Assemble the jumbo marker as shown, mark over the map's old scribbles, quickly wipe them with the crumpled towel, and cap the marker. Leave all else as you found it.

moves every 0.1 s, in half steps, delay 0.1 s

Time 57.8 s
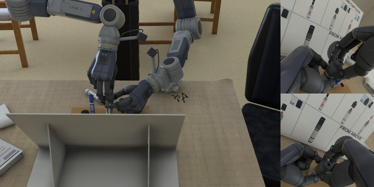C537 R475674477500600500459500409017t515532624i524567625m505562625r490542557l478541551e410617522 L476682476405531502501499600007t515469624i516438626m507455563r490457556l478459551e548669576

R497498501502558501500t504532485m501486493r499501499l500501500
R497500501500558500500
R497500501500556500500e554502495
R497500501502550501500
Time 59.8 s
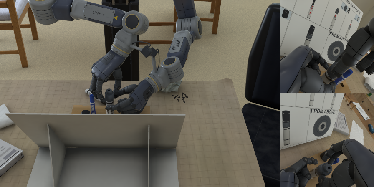C537 R475674476500600500417500444032t514523624i524570625m506570625r490541563l479540558e426619520 L476682476405531502501499600019t515476624i515430625m507456571r490460564l478461557e548669577

R499474502498464499500r500500502 L523490503t500503501i500497500
R498464504500452500500r500500502l501499501 L530488502m500500502l500500502
R498460504500444500500e447472499 L535486502498502499500r500500501
R496462505499442502500r500500501e444468501 L538484503497502496500m500501501l501500501
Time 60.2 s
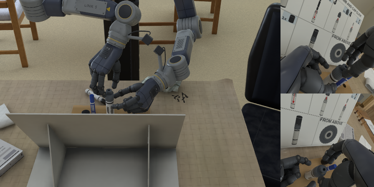C537 R475668476499600500437500422036t515521624i524572625m506573625r490540565l479539560e419617520 L482680476405531501501499600023t515479625i515427625m507456573r490460565l478461559e549669578

R487466514497442512500e445470504 L546480507496504489500
R474472525493440523500e445468507 L550478511495508482500t500494500i500505500
R461482539489440537500e445462508 L553474515492512476500
R450488547484440546500e453458510 L556472517489514472500i500505500
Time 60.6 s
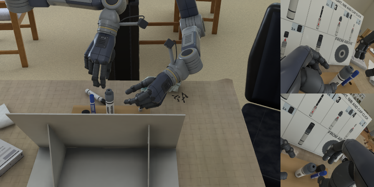C537 R471661480488599494479491403036t515521624i524572625m506573625r490540565l479539560e406609521 L492676478409540504506502600019t515477625i515429625m507457574r490460566l479461559e552668578

R446492551482440549500e454458513 L556472517490514471500t500495499i500504499
R442498554482442549500e454454516 L550474516490516466500t501489497i501509498m500500498r500500498l500500498
R440512553482442549500e461450516 L535482515486520460500t500501500i500501500m500500501r499500500l500500501
R440528551482440551500e470458516 L516492512482522451500i499498501l500500501
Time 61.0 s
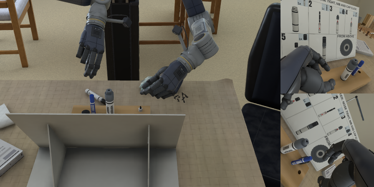C537 R458660490461586468529479407036t515521624i524572625m506573625r490540565l479539560e396600523 L505672481422562510518508598006t515468623i516437624m507457573r490460565l479461559e560665577

R439550548482440551500e480472513 L493504510479526438500i499496501r500500501l500500501
R438566545482442549500e473500514 L476510508476530430500t500502500
R439574542483444548500e455536523 L470518507476532430500
R445572540486448542500e421572557 L470520507477530433500
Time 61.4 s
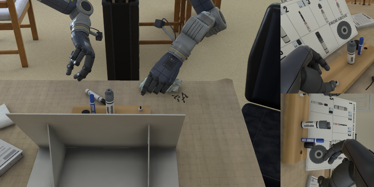C537 R443673499454559434577490437036t515521624i524572625m506573625r490540565l479539560e387597528 L504675483467594509545507589014t515474624i515433625m507457575r490460566l479461560e569656565

R458552531489460532500e395586591 L476524508481526444500
R472530522490474520500e405576603 L481526506484518459500
R488514512496488509500e447544567 L490530506491510478500
Re484514523 L498528504
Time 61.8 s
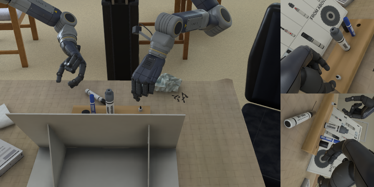C537 R436681503460547422589500454036t515521624i524572625m506573625r490540565l479539560e370610543 L501681483499600501558500581014t515473624i515433625m507457575r490460566l479461560e570651558

L504524502
L504516500500500500500
hold
L498500504
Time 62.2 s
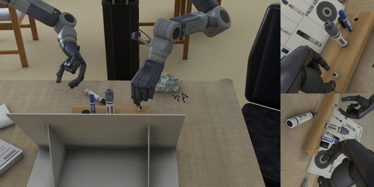C537 R437681503460547421589501455036t515521624i524572625m506573625r490540565l479539560e368612546 L501685483500600500559500581014t515474624i515433625m507457575r490460566l479461560e569653559

hold
hold
hold
hold
R502498501
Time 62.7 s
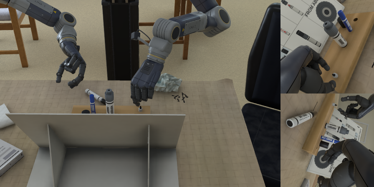C537 R436681503460547421589500455036t515521624i524572625m506573625r490540565l479539560e368612546 L501685483500600500559500581014t515474624i515433625m507457575r490460566l479461560e569653559

R502500501
R502500501
hold
L502500501
hold
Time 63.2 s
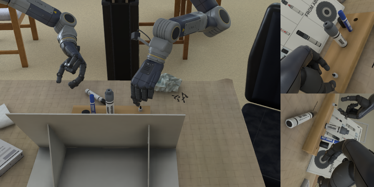C537 R437681503460547421589500455036t515521624i524572625m506573625r490540565l479539560e368612546 L501685483500600500559500581014t515474624i515433625m507457575r490460566l479461560e569653559

L500502500
L498504499
L495510497
L495516496
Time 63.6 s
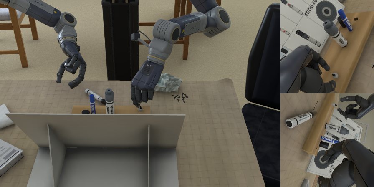C537 R437681503460547421589500455036t515521624i524572625m506573625r490540565l479539560e368612546 L501686483500600500559500581014t515474624i515433625m507457575r490460566l479461560e569653559

L496520498
L498520499
L500518500t500498500i500502500m500500499
L501514503t501493499i501506499m500500498r500499498l500500498
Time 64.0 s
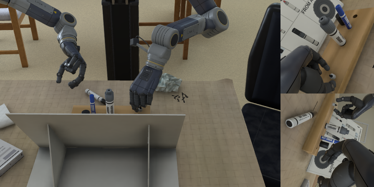C537 R437681503460547421589500455036t515521624i524572625m506573625r490540565l479539560e368612546 L500691482500600500559500581014t515473624i515433625m507457575r490460566l479461560e567654559

L501508503t500498500i500502500m499500500r500499500l501500500
L501502503t501495499i501505499m500500499r500500499l500500499
Lt499500500i500501500m500500501r500500501l500500501
Lt500495499i500505499m500500498r500500498l500500499
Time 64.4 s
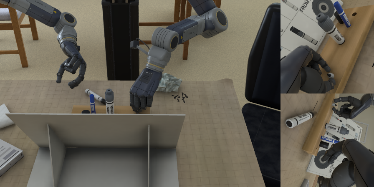C537 R437681503460547421589500455036t515521624i524572625m506573625r490540565l479539560e368612546 L500692482500600500559500581006t516468624i516438625m506457573r490460565l479461559e567655560

Lt501492498i501507498m500500497r500500497l501500497
Lt500499501i500501501m500500501r500500501l500500501
Lt499504501i499496501
Lt499500500i500501500m500500502r500500501l500500501
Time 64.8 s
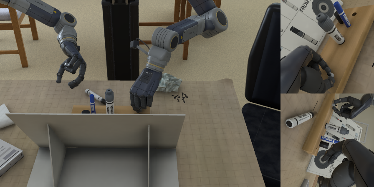C537 R437681503460547421589500455036t515521624i524572625m506573625r490540565l479539560e368612546 L500692482500600500559500581004t515467624i516439625m507457573r490460565l479461559e567655560

Lt501492498i501508498m500500497r500500497l501500498
Lt501489497i501511497
Lm500500497r500500497l501500497
Lm500500497r500500497
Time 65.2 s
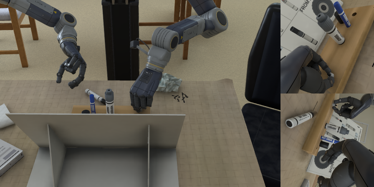C537 R437681503460547421589500455036t515521624i524572625m506573625r490540565l479539560e368612546 L500692482500600500559500581000t515465623i516442625m507457571r490460563l479461557e567655560

Lm500500497l501500498
Lm500500497r500500497l500500498
Lm500500497l500500498
Lm500500497r500499497l500500498
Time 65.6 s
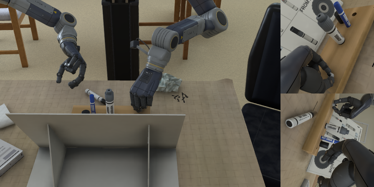C537 R437681503460547421589500455036t515521624i524572625m506573625r490540565l479539560e368612546 L500692482500600500559500581000t515464623i516442625m507457567r491460560l479461554e567655560

hold
L501494503m500499497l500499498
L501486503r499499499
L499470502
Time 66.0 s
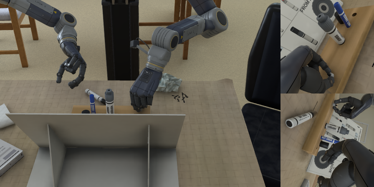C537 R437681503460547421589500455036t515521624i524572625m506573625r490540565l479539560e368612546 L500691482500600500559500581001t515464623i516442625m507456564r491459557l479460552e567655560

L499452502
L502428501i502509497m500499499r500499499l500499499e514470471
L499410502e515460461
L487406500e505458449
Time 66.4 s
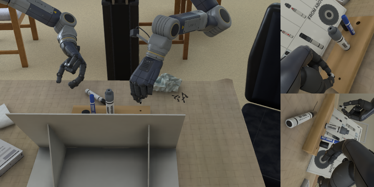C537 R437681503460547421589500455036t515521624i524572625m506573625r490540565l479539560e368612546 L500679482500600500559500581001t515464623i516442625m507455563r490458556l478459551e569651556

L469414496e492456440
L443430490e473456433
L423450484e456460431
L416472485e449468441
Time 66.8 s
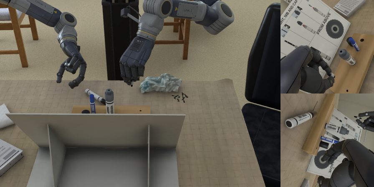C537 R437681503460547421589500455036t515521624i524572625m506573625r490540565l479539560e368612546 L491662480500600500559500581001t515465623i517442625m507455562r490458556l478459551e567642544

L424488487
L446502491
L469512496
L487514498
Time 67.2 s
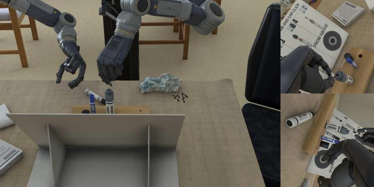C537 R436681503460547421589500455036t515521624i524572625m506573625r490540565l479539560e368612546 L476661477501600500559499581001t515465623i517442625m507455562r490458556l478459551e556637534

L497510501
hold
hold
hold
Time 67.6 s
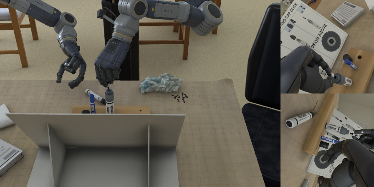C537 R437681503460547421589500455036t515521624i524572625m506573625r490540565l479539560e368612546 L476663476500600500559500581001t515465623i517442625m507455562r490458556l478459551e555637534

L501500503497500501500
L503502504495500502500
L505504504493500501500
L505504504491500500500
L503506504493500501500
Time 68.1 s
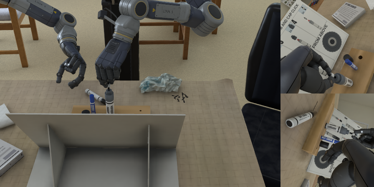C537 R437681503460547421589500455036t515521624i524572625m506573625r490540565l479539560e368612546 L476663477500600496559503581001t515465623i517442625m507455562r490458556l478459551e557639536

L502508501
L501508503
L501508503
L501506503
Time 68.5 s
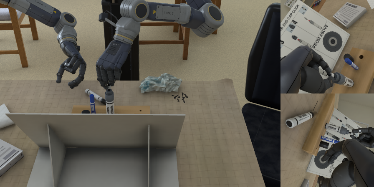C537 R437681503460547421589500455036t515521624i524572625m506573625r490540565l479539560e368612546 L476665477499600494559505581001t515465623i517442625m507455562r490458556l478459551e557641537

L501504503
hold
hold
hold
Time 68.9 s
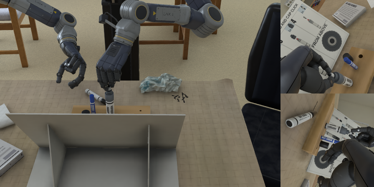C537 R437681503460547421589500455036t515521624i524572625m506573625r490540565l479539560e368612546 L476666477499600494559505581001t515465623i517442625m507455562r490458556l478459551e557641537

L502502501t502485495i502515494m500501501l500499501
L502506501t503478492i503521491
L501508503t503478491r500499500
L501512503i503522490
L501516503m500499500l500500499
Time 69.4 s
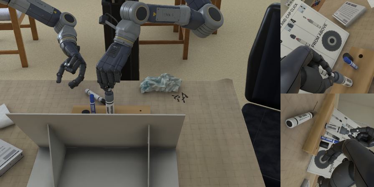C537 R437681503460547421589500455036t515521624i524572625m506573625r490540565l479539560e368612546 L476667476499600493559506581000t515463623i519442625m507456563r490457556l478458552e557642538

L501518503t504480492
L503520504
hold
L504514502
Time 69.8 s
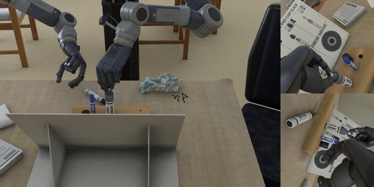C537 R437681503460547421589500455036t515521624i524572625m506573625r490540565l479539560e369612546 L476668476499600493559506581000t514463623i516442624m507455563r490457556l478458551e557642538

L501506503
L501498503
L501494503
L501490503e504490493
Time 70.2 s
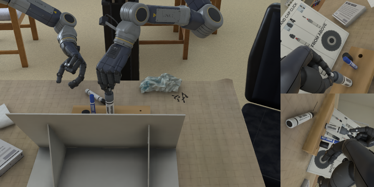C537 R437681503460547421589500455036t515521624i524572625m506573625r490540565l479539560e369612546 L476667476499600494559506581000t514463623i516443624m507455563r490457556l478458551e557642538

L501486503t504485495i503515494m500500499r500500499
Lt503492498i501508497
hold
hold
